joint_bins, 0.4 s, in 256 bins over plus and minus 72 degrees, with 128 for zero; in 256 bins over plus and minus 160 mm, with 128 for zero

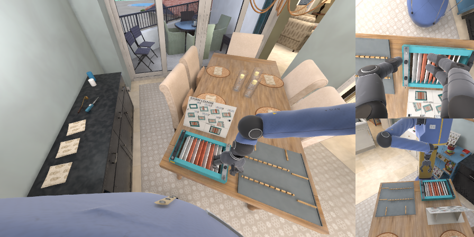R joints 92 34 -118 138 -71 -19 101, 445 -145 262, 0 0 -100, 2 100 0, 59, tips 0 -42 177, 15 40 178, -15 40 178. Torso joints 928. Base. Camera 130 21 975, 61 23 -76, 35 -94 0

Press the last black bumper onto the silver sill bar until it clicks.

done
